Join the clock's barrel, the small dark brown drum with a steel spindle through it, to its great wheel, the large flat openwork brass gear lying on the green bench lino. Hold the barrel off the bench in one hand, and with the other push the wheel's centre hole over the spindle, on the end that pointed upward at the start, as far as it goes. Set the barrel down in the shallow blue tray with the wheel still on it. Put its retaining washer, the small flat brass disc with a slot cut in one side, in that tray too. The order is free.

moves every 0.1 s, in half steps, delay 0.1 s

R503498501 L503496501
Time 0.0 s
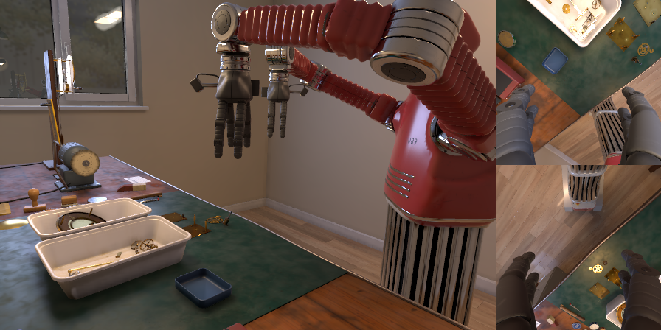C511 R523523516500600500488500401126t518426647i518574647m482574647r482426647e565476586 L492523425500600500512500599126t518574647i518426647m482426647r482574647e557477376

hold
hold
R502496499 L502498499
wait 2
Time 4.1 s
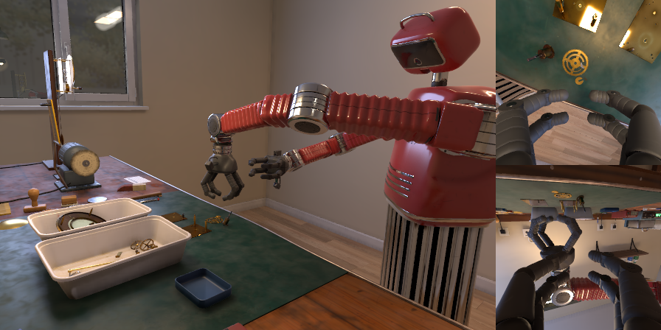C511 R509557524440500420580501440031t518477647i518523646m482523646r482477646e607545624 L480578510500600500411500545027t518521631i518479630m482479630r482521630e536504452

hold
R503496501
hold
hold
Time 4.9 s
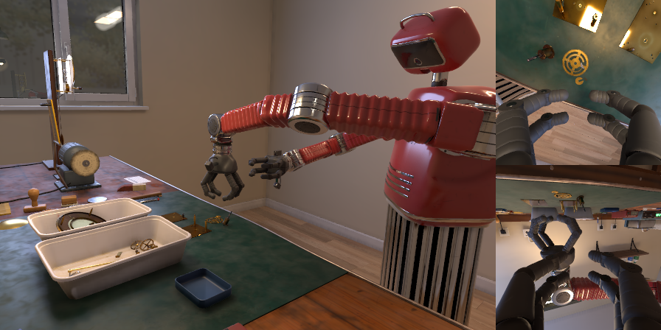C511 R509557524440500420580500440031t518477647i518523646m482523646r482477646e607545624 L480578510500600500411500545027t518521631i518479630m482479630r482521630e536504452

hold
hold
hold
R503494498 L503494501
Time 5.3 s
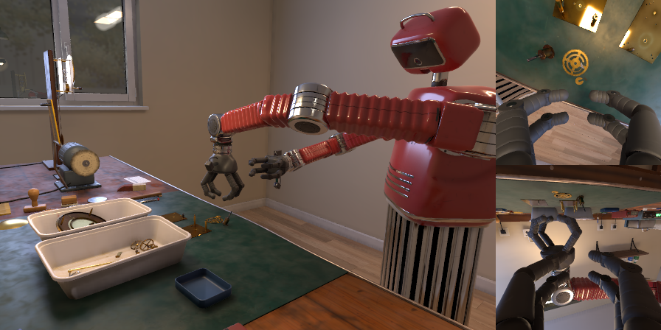C511 R509557524440500420580500440031t518477647i518523646m482523646r482477646e607545624 L480578510500600500411500545027t518521631i518479630m482479630r482521630e536504452

L504494499
R503496501
hold
hold
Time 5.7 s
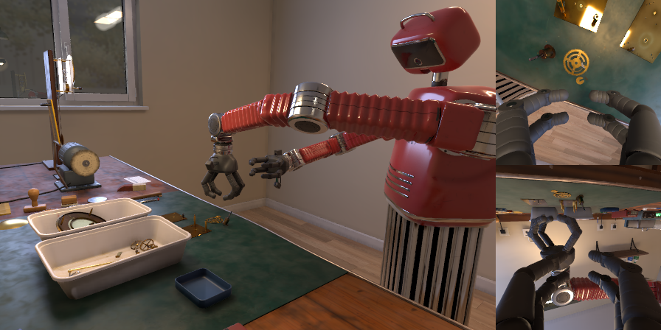C511 R509556524440500420580500440031t518477647i518523646m482523646r482477646e607545624 L480578510500600500411500545027t518521631i518479630m482479630r482521630e536503451

L500520500
L497542499
L498556501
L500554500
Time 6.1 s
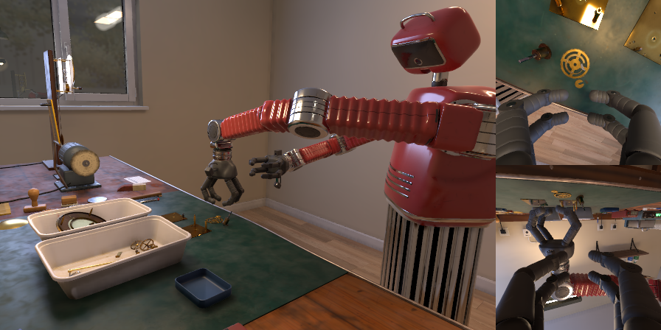C511 R509557524440500420580500440031t518477647i518523646m482523646r482477646e607545624 L480586510500600500411500545027t518521631i518479630m482479630r482521630e536508453

L502544499
L502528499
hold
L503502501
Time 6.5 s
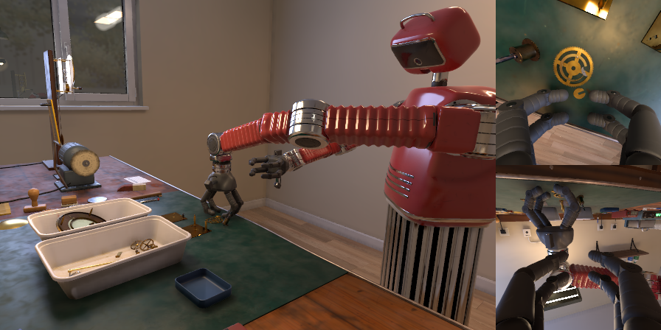C511 R509556524440500420580500440031t518477647i518523646m482523646r482477646e607545624 L480593510500600500411500545027t518521630i518479630m482479630r482521630e537513454

hold
hold
hold
Lt500495500i500503500m500503500r500497500
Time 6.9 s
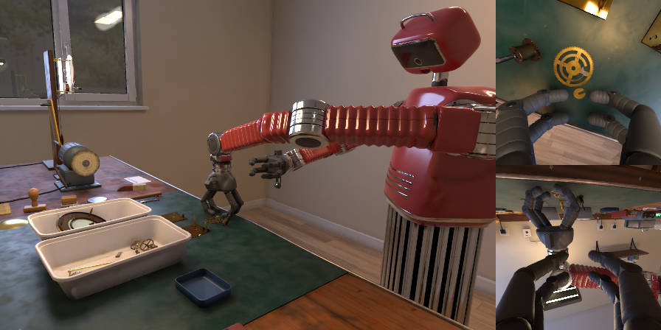C511 R509556524440500420580500440031t518477647i518523646m482523646r482477646e607545624 L480593510500600500411499545027t518521630i518479630m482479630r482521630e537513454

Lt500494500i500504500m500504500r500495500
Li500504500m500504500
Li500504501m500504501r500496501
Lt500498501i500504501m500504501r500496501
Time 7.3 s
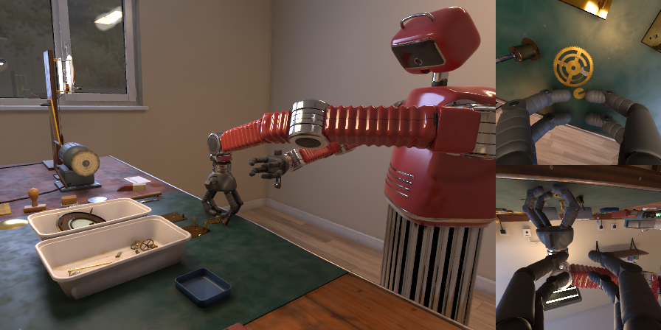C511 R509557524440500420580500440031t518477647i518523646m482523646r482477646e607545624 L480593510500600500411499545017t518516630i518483630m482483630r482517630e537513454

Li500504501m500504501r500495501
Lt500497500i500505500m500505500r500495500
Lt500497500i500505500m500505500r500495500
Lt500496500i500505500m500505500r500495500
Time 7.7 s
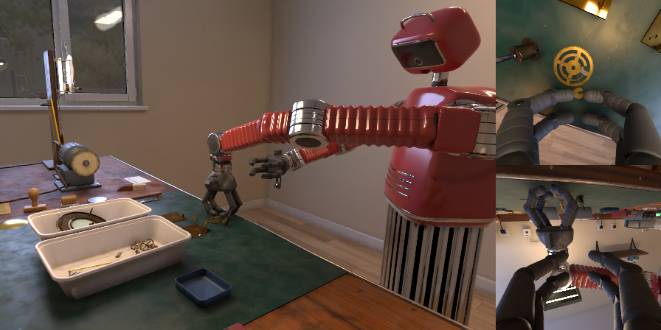C511 R509556524440500420580500440031t518477647i518523646m482523646r482477646e607545624 L480593510499600500411499545011t518514631i518487631m482488630r482511631e537513454

Lt500501500i500501500m500505500r500495500
Lm500505500r500495500
Lm500505500r500496500
Lt500497499i500503499m500501499r500499499
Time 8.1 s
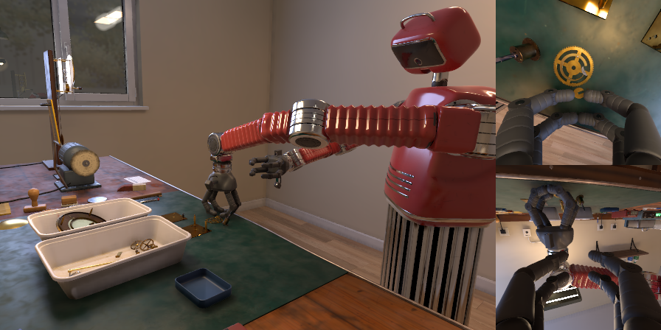C511 R510556524440500420580500440031t518477647i518523646m482523646r482477646e607545624 L480593510499600500411499545011t518514631i518487631m482493631r482506631e537513454

Lt500495498i500506497m500504497r500495497
hold
hold
L502498499
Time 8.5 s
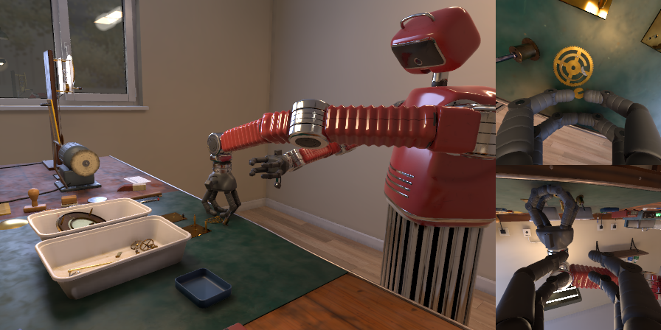C511 R509556524440500420580500440031t518477647i518523646m482523646r482477646e607545624 L480593510499600500411499545011t518514630i518487630m482493630r482506630e537513454

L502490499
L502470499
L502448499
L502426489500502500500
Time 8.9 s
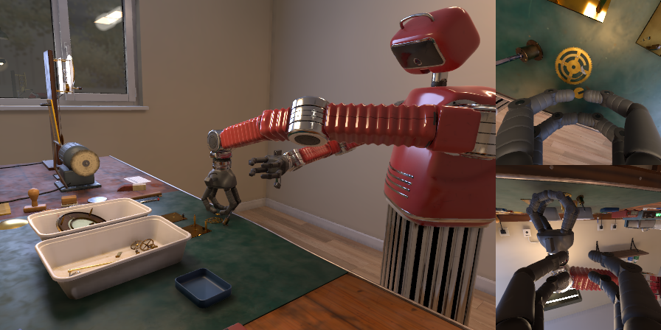C511 R509556524440500420580500440031t518477647i518523646m482523646r482477646e607545624 L480587510500600500411500545011t518514631i518487630m482493630r482506630e536509453

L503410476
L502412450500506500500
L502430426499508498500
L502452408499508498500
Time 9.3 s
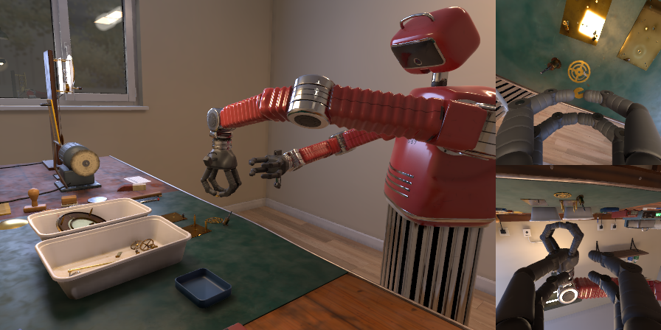C511 R509556524440500420580500440031t518477647i518523646m482523646r482477646e607545624 L480571500499600500413500549005t518511630i518490629m482493630r482506630e535497440

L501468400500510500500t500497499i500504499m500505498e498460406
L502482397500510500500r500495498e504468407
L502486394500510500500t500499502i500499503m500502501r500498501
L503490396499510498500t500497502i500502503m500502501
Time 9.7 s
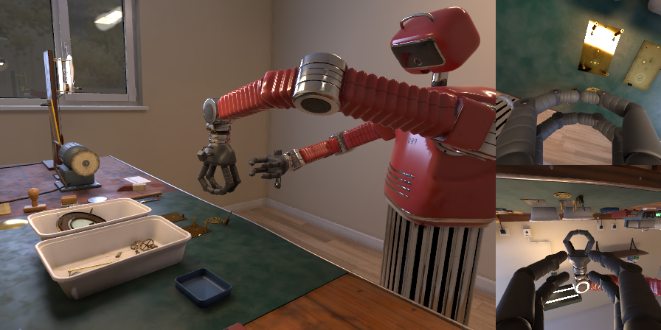C511 R509556524440500420580500440031t518477647i518523646m482523646r482477646e607544624 L480566478499600500416499555000t518508629i518493629m482493631r482506631e535489420

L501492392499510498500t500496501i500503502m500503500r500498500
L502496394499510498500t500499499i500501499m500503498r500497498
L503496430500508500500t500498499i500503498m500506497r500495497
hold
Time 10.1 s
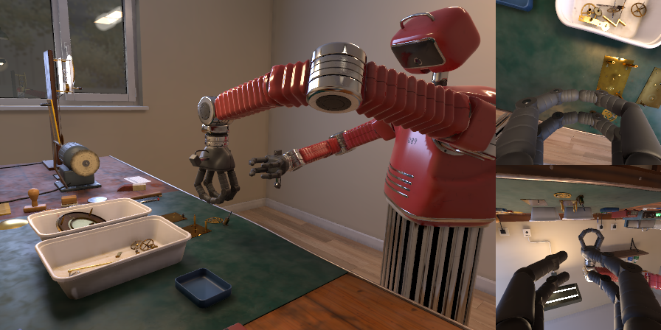C511 R509556524440500420580500440031t518477647i518523646m482523646r482477646e607545624 L480566458500600500420500560000t518507630i518493630m482493631r482506632e539489403

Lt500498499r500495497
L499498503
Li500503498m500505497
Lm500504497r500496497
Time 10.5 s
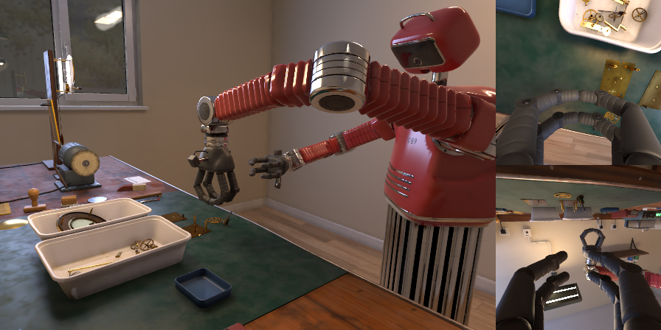C511 R509557524440500420580500440031t518477647i518523646m482523646r482477646e607545624 L480566458500600500421500561000t518506631i518494631m482494631r482506631e538489403

hold
L503496505500498500500
L509498516499492506500t500502499i500499499m500500498r500500498
L516498533498484511500t500506500i500494500m500493499r500507499
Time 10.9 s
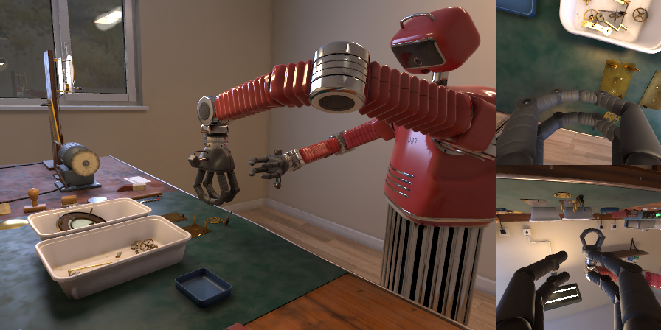C511 R509557524440500420580500440031t518477647i518523646m482523646r482477646e607545624 L480566459498600499419499559000t518507630i518493630m482494630r482506631e539488403

L522496546500478517500t500508501i500491500m500490500r500510500
L524496552499474520500t500506501
L524498552500472522500i500496501
L524500552502472520500
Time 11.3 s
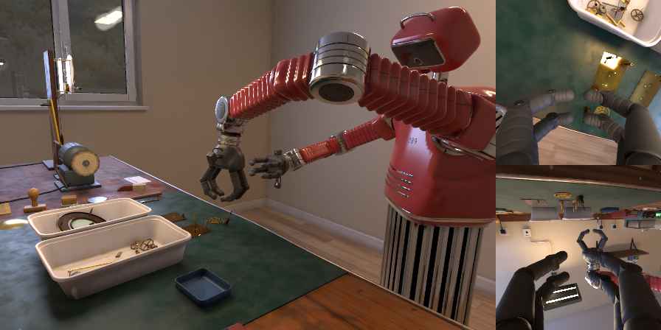C511 R509556524440500420580500440031t518477647i518523646m482523646r482477646e607545624 L484566469485599497411487543013t518515631i518485630m482484630r482516631e539483407

L524500549503472522500
L525500546503470522500
L525500546505470521500m500501500r500499500e503474544
L524502549506472523500e505472550
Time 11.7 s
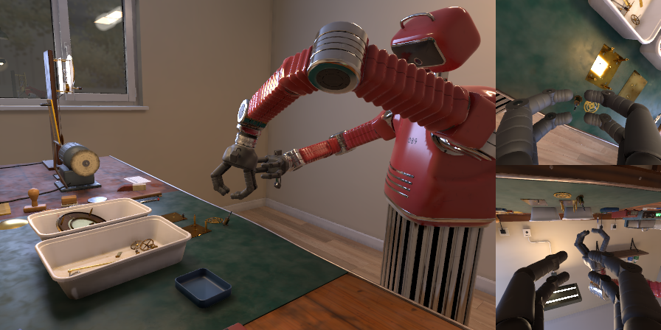C511 R509557524440500420580500440031t518477647i518523646m482523646r482477646e607545624 L489566480470595495407472523014t518515631i518485631m482484631r482516631e540478415

L526506548506474523500
L526510548508474522500
L522516543508476519500
L517524539507480517500
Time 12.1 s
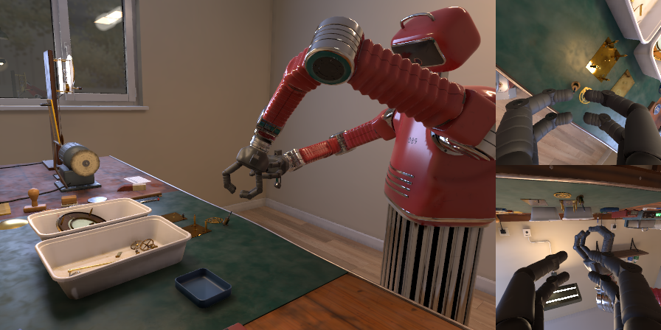C511 R509556524440500420580500440031t518477647i518523646m482523646r482477646e607545624 L493569490456590493410457504014t518515631i518485631m482485630r482515631e540474426

L505528525505486511500
L496524512503492505500e490524514
L495512503e492520498
hold
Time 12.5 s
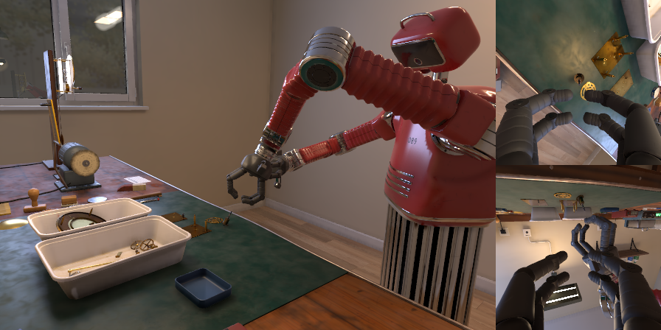C511 R509557524440500420580500440031t518477647i518523646m482523646r482477646e607545624 L493574493452588492412452496014t518515631i518485631m482485630r482515631e539479431

hold
hold
hold
L501500497
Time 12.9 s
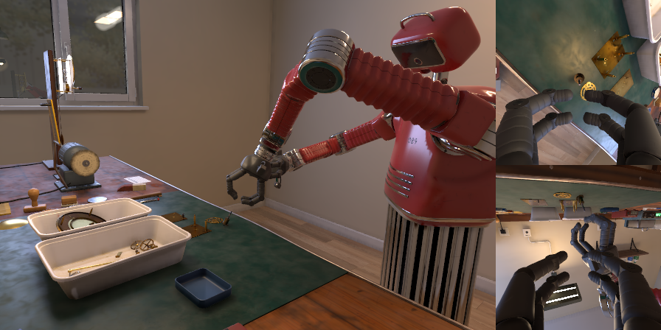C511 R509556524440500420580500440031t518477647i518523646m482523646r482477646e607545624 L493574493452588492412452496014t518515631i518485631m482485630r482515631e539479431

L492514498498500501500
L483530500497500499500
L477538499497500499500e486542507
L478538496497500499500e483552500
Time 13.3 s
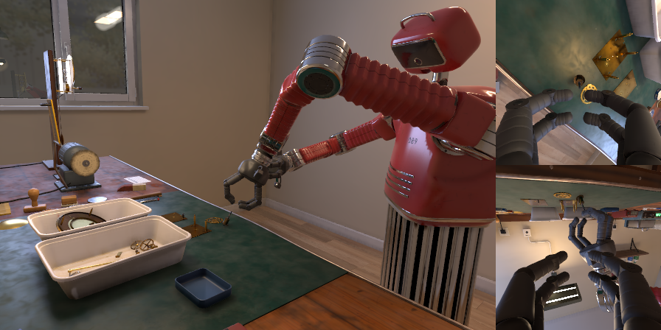C511 R509557524440500420580500440031t518477647i518523646m482523646r482477646e607545624 L490580493453588490412452497014t518515631i518485631m482485630r482515631e537484432

L484530494e486544497
L489520495
L494508499
hold
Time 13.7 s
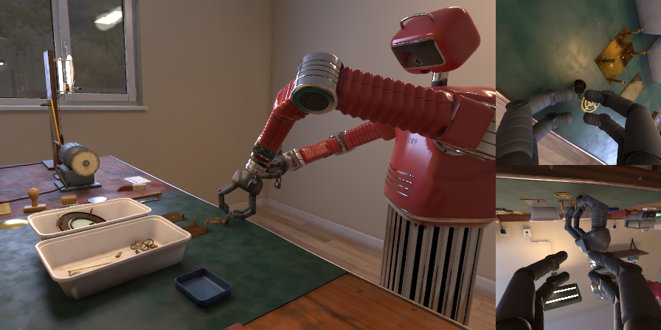C511 R509557524440500420580500440031t518477647i518523646m482523646r482477646e607545624 L487585492453588490412452497014t518515631i518485631m482485630r482515631e535490432

hold
L503498501
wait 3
Lt500496500i500504500m500503500r500497500
Lt500495500i500505500m500505500r500495500
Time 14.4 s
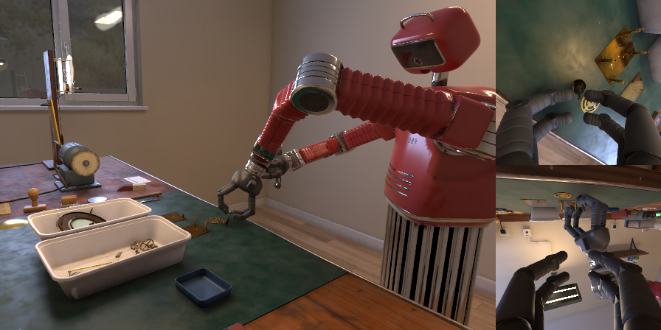C511 R509557524440500420580500440031t518477647i518523646m482523646r482477646e607545624 L487585493453588490412452497014t518515631i518485631m482485630r482515631e535490432

Lt500495500i500505500m500505500r500495500
Lt500496500i500506500m500505500r500495500
Lt500496500i500505500m500505500r500495500
Lt500496500i500505500m500505500r500495500
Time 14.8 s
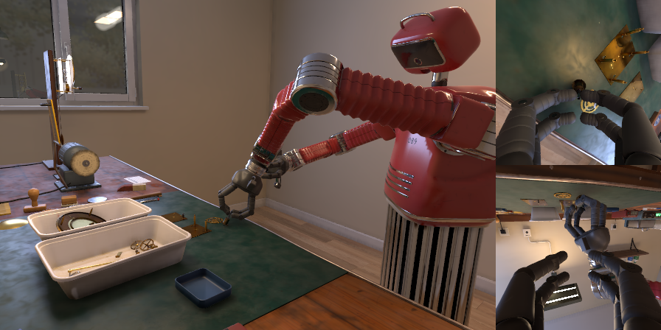C511 R509557524440500420580500440031t518477647i518523646m482523646r482477646e607545624 L487585493453588490412452498002t518509631i518491631m482491631r482509631e535490432

Lt500500499i500502499m500501500r500499500
Lt500498497i500505496m500503497r500497497
Lt500496496i500508494m500506495r500494495
Lt500494496i500510494m500508495r500492495
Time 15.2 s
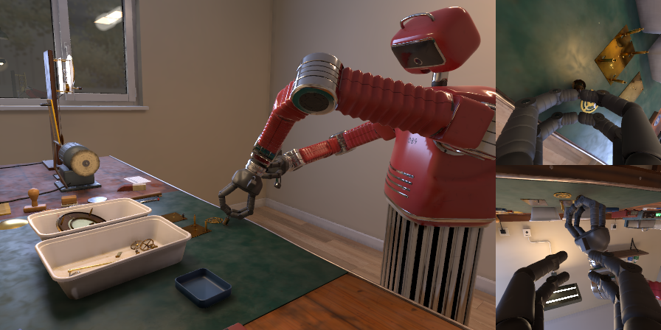C511 R509557524440500420580500440031t518477647i518523646m482523646r482477646e607545624 L487585493453588490412452497000t518508631i518493631m482493630r482506630e535490432

Li500509495
L503484501500498500500
L502460503503494498500i500509495
L502438506508488494500
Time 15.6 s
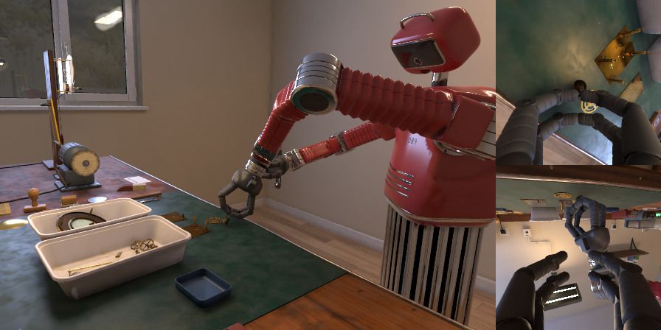C511 R509557524440500420580500440031t518477647i518523646m482523646r482477646e607545624 L487583493453588489412453496000t518508630i518493630m482494629r482506629e536488431

L501428509514480488500
L500426514519474485500
L501432516519472482500
L501436516519472482500
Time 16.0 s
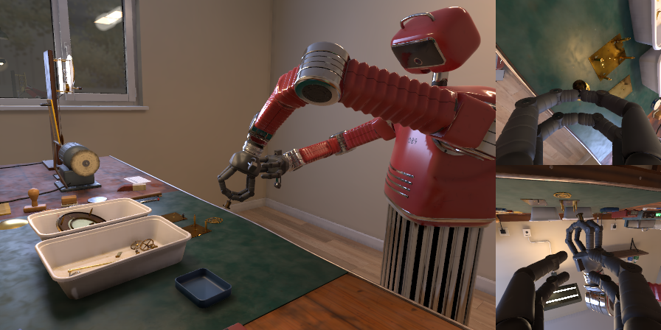C511 R509556524440500420580500440031t518477647i518523646m482523646r482477646e607545624 L487569495463593493410462478000t518508630i518493630m482494629r482506629e537484428

L501438516516472481500
L503442518515472483500
L503444522514472481500
L508446526514470481500
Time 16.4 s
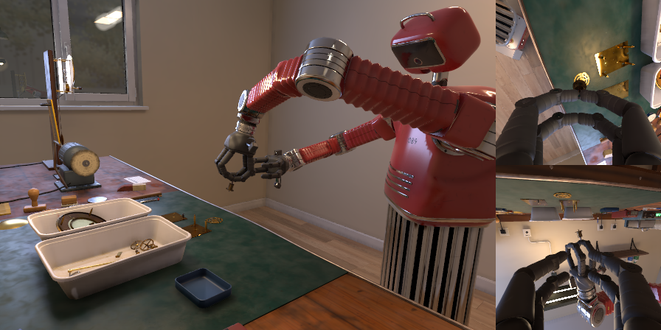C511 R509557524440500420580500440031t518477647i518523646m482523646r482477646e607545624 L488557499477597498413478455000t518508630i518493630m482494629r482506629e537483429

L513450530512470479500
L519458538511470480500
L526472545511472480500
L535484551508470480500
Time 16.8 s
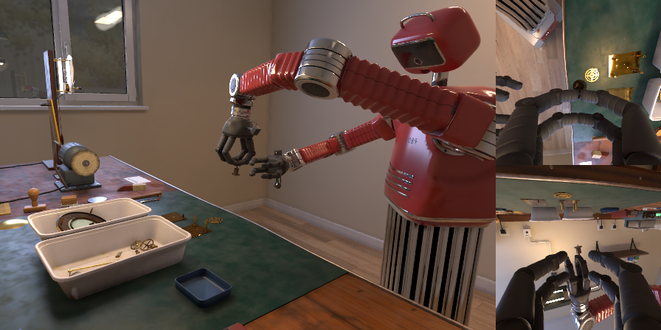C511 R509557524440500420580500440031t518477647i518523646m482523646r482477646e607545624 L491548507492600503423496436000t518508630i518493630m482494629r482506629e538483435

L538496552507470478500
L541500556505474482500
L544502560504482488500
L541502552503490493500e509496538
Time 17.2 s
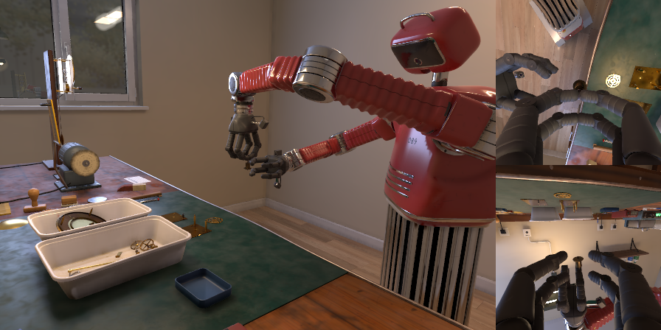C511 R509557524440500420580500440031t518477647i518523646m482523646r482477646e607545624 L499547518505600507438509422000t518508630i518493630m482494629r482506629e538485445

L532500539e508494526
L519498521
L510498510
hold
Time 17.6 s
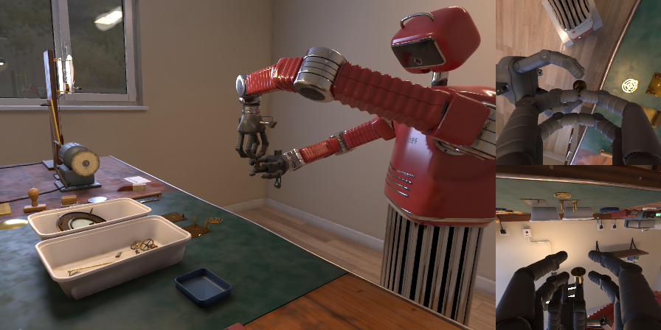C511 R509556524440500420580500440031t518477647i518523646m482523646r482477646e607544624 L505548526506599508441510420000t518508630i518493630m482494629r482506629e540484448

hold
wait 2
Rm500492500r500509500
Rm500487496r500513496
Rm500487496r500513496
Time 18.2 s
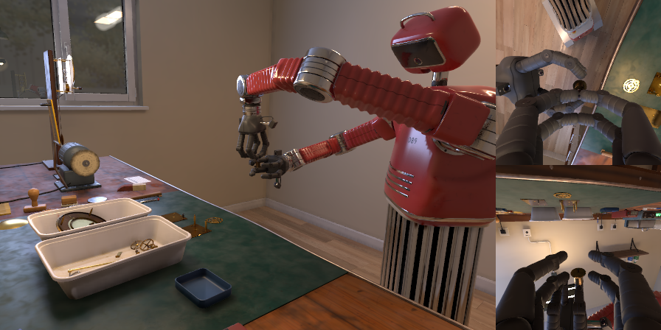C511 R509557524440500420580500440031t518477647i518523646m482519647r482481646e607545624 L505548526506599508440511420000t518508630i518493630m482494629r482506629e540484448

Rm500487495r500513495
Rm500487494r500513494
hold
hold
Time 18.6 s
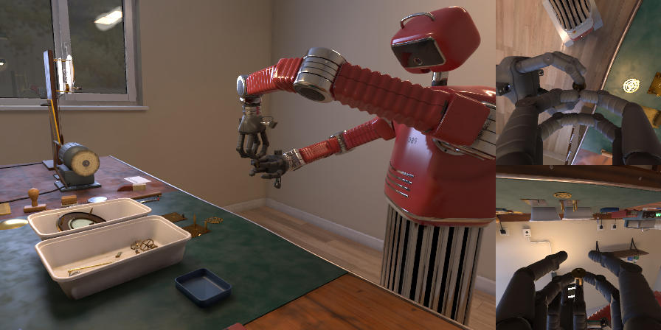C511 R509557524440500420580500440031t518477647i518523646m482514644r482487644e607544624 L505548526506599508440511420000t518508630i518493631m482494629r482506629e540484448

Rm500488495
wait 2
L502498499500498500500t500497498i500505497m500504498r500496498
L502498499500496500500t500500501i500501500m500501500r500499500
Lt500501500i500499500m500499500r500501500
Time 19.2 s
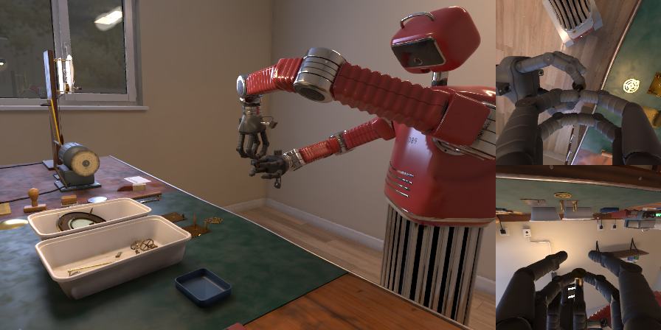C511 R509557524440500420580500440031t518477647i518523646m482514644r482488644e607544624 L505548526506599508441511420000t518508630i518493631m482494629r482506629e540484448

L502496499
Lt500501499i500499499m500499499r500501499
L501494497t500502500i500499500m500499500r500501500
L492474488500504500500t500505500i500495500m500495500r500505500
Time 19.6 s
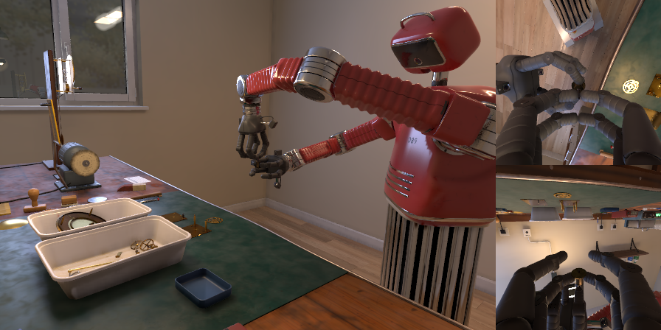C511 R509557524440500420580500440031t518477647i518523646m482514644r482488644e607544624 L505548526506599508442511419003t518510630i518491631m482492629r482508629e540484448

L479456476501510502500t500508500i500490500m500491501r500509501
L458464454501520504500t500507500i500489499m500491501r500509501
L441486436502532506500i500492499r500507501
L439502433503538505500i500498500
